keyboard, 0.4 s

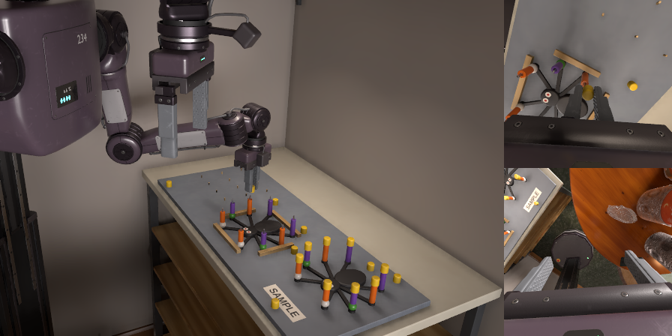R -83 247 670, 0 100 0, -24 0 -97, 110. L 25 636 1308, 0 100 1, 62 0 78, 17. Base. Camera 745, 2 40 91, 100 -4 0

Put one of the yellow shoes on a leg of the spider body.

L> a1 f3 s7 x17
